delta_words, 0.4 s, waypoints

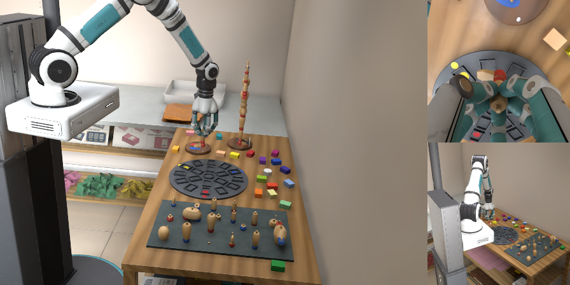R -1 648 1520, -1 100 -1, 84 0 -55, 14, tips 0 -15 146, 14 -5 146, 9 13 146, -9 13 146, -15 -5 146. Base. Camera 790, 3 41 91, 100 -6 0

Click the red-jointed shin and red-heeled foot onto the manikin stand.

R left 5 down 24 away 95 cw 19 close 14t500512493i484505490m489485489r510486490l518505489 B500500500
